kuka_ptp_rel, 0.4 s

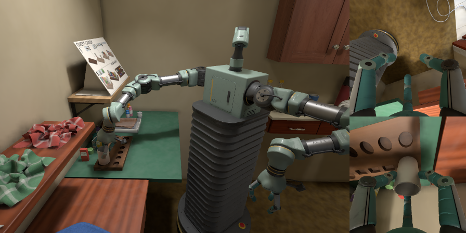R joints 88 21 -110 59 103 -84 51, 675 -245 899, 21 -24 -95, 95 29 14, 52, tips 0 -34 146, 29 16 146, -30 17 146. L joints 25 97 -53 138 95 -79 -50, 245 417 904, 0 0 -100, 50 87 0, 60, tips 0 38 146, 33 -19 146, -33 -19 146. Torso joints 410. Base. Camera 857 648 1511, -52 -74 -43, -82 57 4

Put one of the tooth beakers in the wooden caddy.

R: PTP_REL {A1 -0.17, A2 -0.25, A3 0.16, A4 -0.72, A5 0.04, A6 0.03, A7 -0.48}
R: GRIP(36.7)
L: PTP_REL {A1 0.00, A2 -0.04, A3 0.01, A4 -0.10, A5 0.06, A6 -0.01, A7 -0.09}
L: GRIP(59.8)
